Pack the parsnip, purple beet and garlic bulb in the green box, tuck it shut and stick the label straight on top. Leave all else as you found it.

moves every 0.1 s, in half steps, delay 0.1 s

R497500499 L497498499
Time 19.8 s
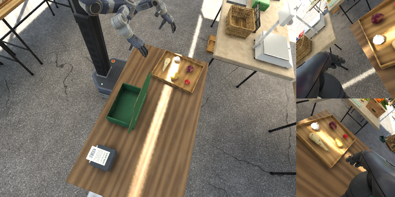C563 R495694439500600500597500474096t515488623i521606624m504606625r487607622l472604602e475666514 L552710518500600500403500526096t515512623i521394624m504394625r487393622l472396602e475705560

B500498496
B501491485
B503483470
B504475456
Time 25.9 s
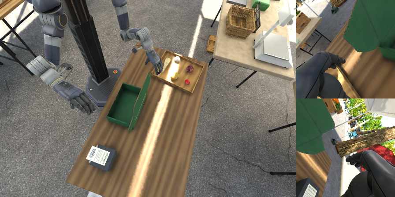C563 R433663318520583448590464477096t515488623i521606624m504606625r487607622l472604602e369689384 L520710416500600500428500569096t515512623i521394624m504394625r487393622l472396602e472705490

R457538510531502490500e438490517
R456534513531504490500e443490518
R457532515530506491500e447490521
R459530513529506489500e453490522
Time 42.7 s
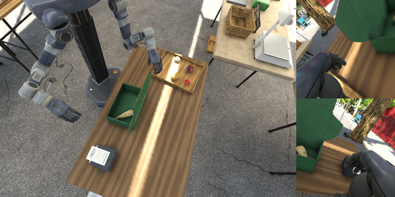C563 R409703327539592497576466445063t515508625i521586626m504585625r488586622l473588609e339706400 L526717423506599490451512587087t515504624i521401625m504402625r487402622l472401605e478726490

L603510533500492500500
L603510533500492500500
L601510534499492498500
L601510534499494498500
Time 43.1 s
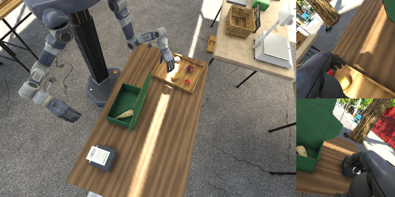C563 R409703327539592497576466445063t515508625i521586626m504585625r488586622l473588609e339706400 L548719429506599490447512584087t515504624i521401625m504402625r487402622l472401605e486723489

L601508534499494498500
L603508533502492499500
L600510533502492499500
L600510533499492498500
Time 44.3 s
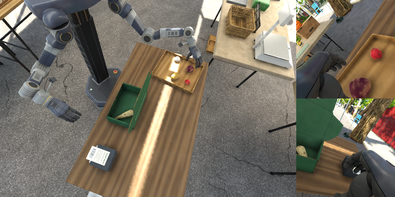C563 R409703327539592497576466445063t515508625i521586626m504585625r488586622l473588609e339706400 L602725445508599491437512576087t515504624i521402625m504402625r487402622l472401605e513702489

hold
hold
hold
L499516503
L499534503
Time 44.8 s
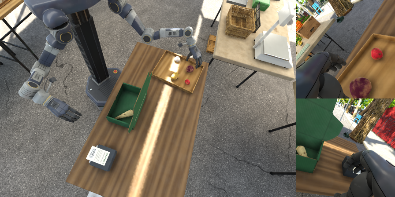C563 R409703327539592497576466445063t515508625i521586626m504585625r488586622l473588609e339706400 L602725445508599491437512576087t515504624i521402625m504402625r487402622l472401605e513702489

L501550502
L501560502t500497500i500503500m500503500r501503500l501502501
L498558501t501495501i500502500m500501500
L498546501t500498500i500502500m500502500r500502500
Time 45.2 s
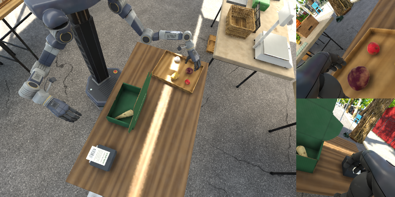C563 R409703327539592497576466445063t515508625i521586626m504585625r488586622l473588609e339706400 L602735445508599491437512576086t515504624i521402625m504402625r487402622l472401605e511705490

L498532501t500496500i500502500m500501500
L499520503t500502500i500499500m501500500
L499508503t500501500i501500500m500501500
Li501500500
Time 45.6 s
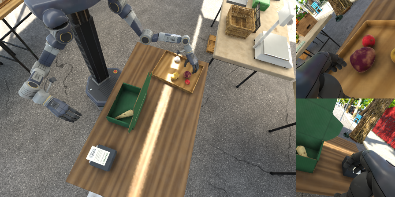C563 R409703327539592497576466445063t515508625i521586626m504585625r488586622l473588609e339706400 L602743445508599491437512576080t515500625i521405626m504404625r487404622l472403606e510706490

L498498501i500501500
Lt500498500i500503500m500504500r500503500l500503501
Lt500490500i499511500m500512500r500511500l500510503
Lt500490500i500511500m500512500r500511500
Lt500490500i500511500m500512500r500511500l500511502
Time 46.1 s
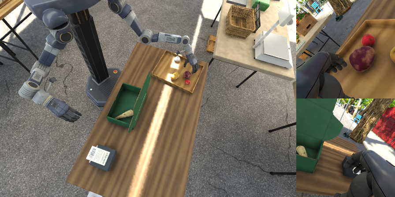C563 R409703327539592497576466445063t515508625i521586626m504585625r488586622l473588609e339706400 L602744445508599491437512576074t515498625i521409626m504409625r487408622l473407608e510707490

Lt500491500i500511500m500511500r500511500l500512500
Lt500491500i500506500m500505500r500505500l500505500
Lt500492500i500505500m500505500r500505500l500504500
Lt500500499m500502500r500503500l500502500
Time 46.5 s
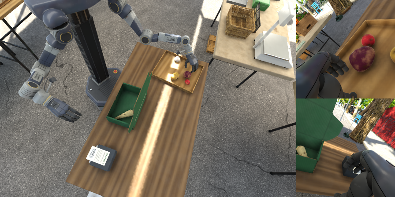C563 R409703327539592497576466445063t515508625i521586626m504585625r488586622l473588609e339706400 L602744445508599491437512576048t515486625i521423626m504424625r487422622l473421609e510707490

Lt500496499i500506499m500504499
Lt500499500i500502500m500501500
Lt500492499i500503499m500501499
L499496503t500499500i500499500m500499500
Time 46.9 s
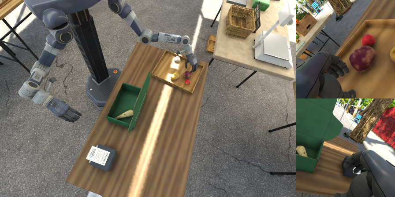C563 R409703327539592497576466445063t515508625i521586626m504585625r488586622l473588609e339706400 L602743445508599491437512576039t515482624i521427625m504427625r487425622l472423609e510707490

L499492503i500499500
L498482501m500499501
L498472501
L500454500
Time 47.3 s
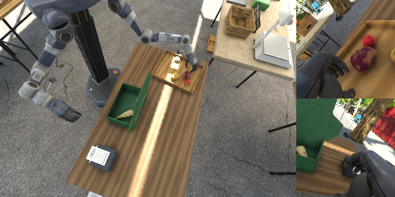C563 R409703327539592497576466445063t515508625i521586626m504585625r488586622l473588609e339706400 L602742445508599491437512576039t515480624i521426625m504426625r487425622l472423609e510706490

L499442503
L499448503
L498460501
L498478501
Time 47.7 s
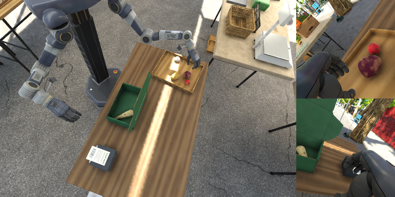C563 R409703327539592497576466445063t515508625i521586626m504585625r488586622l473588609e339706400 L602731445509599491437512576039t515480624i521426625m504426626r487425622l472423609e512704489

hold
hold
L499500498t500503500i500497500m500497500r500498500l500497500
L497500495498498501500t500505500i500495500m500496500r500496500l500496500
L493500493500496500500t500506500i500495500m500495500r500495500l500495500
